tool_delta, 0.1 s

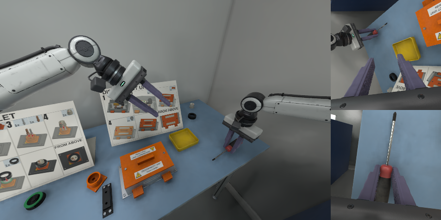R 313 458 339, 1 100 0, -50 0 86, 27. L -17 221 334, 70 71 10, -70 71 -10, 52. Base. Camera 1344, 0 57 82, 100 0 0

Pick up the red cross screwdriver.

R510506454499504520473 L500500500 B500500500
